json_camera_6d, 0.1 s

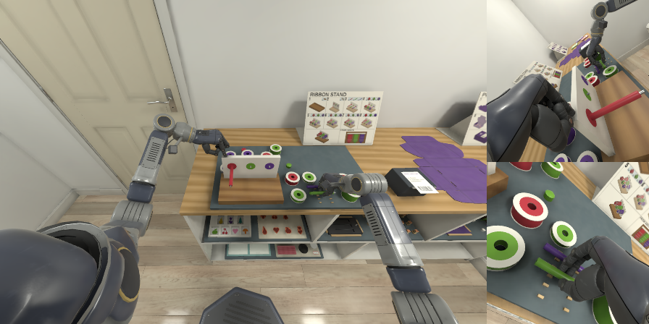R 348 130 704, -1 70 71, -1 -71 70, 8, tips 14 36 124, 23 59 126, 6 59 125, -10 40 59, -21 40 54. L -78 -30 655, 44 60 67, -89 37 25, 0, tips 21 -44 80, 17 -51 125, 6 -44 74, -10 -40 66, -22 -39 60. Base. Head 14 45. Camera 629, 0 -70 -71
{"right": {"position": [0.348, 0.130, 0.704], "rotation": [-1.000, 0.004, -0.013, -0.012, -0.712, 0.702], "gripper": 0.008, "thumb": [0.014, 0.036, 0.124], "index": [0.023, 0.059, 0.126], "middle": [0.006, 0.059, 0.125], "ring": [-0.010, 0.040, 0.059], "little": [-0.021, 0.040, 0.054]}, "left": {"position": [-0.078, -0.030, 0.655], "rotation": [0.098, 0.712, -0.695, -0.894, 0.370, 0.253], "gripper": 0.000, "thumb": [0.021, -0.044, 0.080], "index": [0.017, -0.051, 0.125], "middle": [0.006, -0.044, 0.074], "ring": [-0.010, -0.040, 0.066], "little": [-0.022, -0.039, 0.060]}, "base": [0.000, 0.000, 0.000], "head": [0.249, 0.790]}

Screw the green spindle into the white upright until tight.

{"right": {"position": [0.346, 0.127, 0.697], "rotation": [-0.997, -0.033, -0.065, -0.019, -0.746, 0.666], "gripper": 0.000, "thumb": [0.017, 0.057, 0.116], "index": [0.022, 0.047, 0.121], "middle": [0.006, 0.050, 0.121], "ring": [-0.010, 0.041, 0.058], "little": [-0.021, 0.041, 0.052]}, "left": {"position": [-0.076, -0.020, 0.665], "rotation": [0.096, 0.707, -0.701, -0.902, 0.359, 0.239], "gripper": 0.000, "thumb": [0.021, -0.044, 0.081], "index": [0.016, -0.052, 0.125], "middle": [0.006, -0.043, 0.074], "ring": [-0.010, -0.040, 0.066], "little": [-0.022, -0.039, 0.060]}, "base": [0.000, 0.000, 0.000], "head": [0.248, 0.790]}
